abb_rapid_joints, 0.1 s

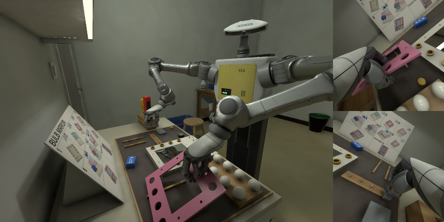R joints 81 79 -97 131 -153 62 -69, 549 -282 63, 22 10 -97, 95 -23 20, 2, tips 18 38 122, 19 64 124, 7 47 80, -11 44 71. L joints 84 62 -101 112 49 -42 70, 679 185 81, -3 1 -100, -94 34 3, 16, tips 16 -35 133, 26 -68 135, 6 -67 134, -11 -45 61. Torso joints 686. Base. Camera 1000 444 426, -59 -75 -29, -77 63 -5
T_ROB_R: MoveAbsJ [80.5,78.6,-97.1,130.8,-152.7,62.0,-69.1], vmax, fine, tool0;
T_ROB_R: g_MoveTo 1.5;
T_ROB_R: Set_thumb [17.6,37.8,122.3];
T_ROB_R: Set_index [18.8,64.2,123.9];
T_ROB_R: Set_middle [6.6,46.9,80.2];
T_ROB_R: Set_ring [-10.9,43.7,71.4];
T_ROB_L: MoveAbsJ [84.4,62.4,-101.4,111.9,48.9,-41.8,70.4], vmax, fine, tool0;
T_ROB_L: g_MoveTo 16.4;
T_ROB_L: Set_thumb [16.1,-35.2,132.9];
T_ROB_L: Set_index [25.6,-68.4,134.9];
T_ROB_L: Set_middle [6.3,-67.0,133.9];
T_ROB_L: Set_ring [-10.8,-45.3,60.6];
Set_torso [685.9];
Set_base [0.0,0.0,0.0];

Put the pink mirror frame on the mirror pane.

T_ROB_R: MoveAbsJ [80.5,78.5,-97.1,130.7,-152.7,62.0,-69.1], vmax, fine, tool0;
T_ROB_R: g_MoveTo 1.2;
T_ROB_R: Set_thumb [17.7,37.1,122.5];
T_ROB_R: Set_index [18.6,64.4,123.9];
T_ROB_R: Set_middle [6.4,46.9,80.3];
T_ROB_R: Set_ring [-10.9,43.7,71.5];
T_ROB_L: MoveAbsJ [86.4,62.3,-102.7,111.9,54.0,-36.3,59.7], vmax, fine, tool0;
T_ROB_L: g_MoveTo 17.8;
T_ROB_L: Set_thumb [13.3,-35.0,133.6];
T_ROB_L: Set_index [25.6,-67.9,135.2];
T_ROB_L: Set_middle [6.3,-68.1,134.5];
T_ROB_L: Set_ring [-10.8,-45.3,63.1];
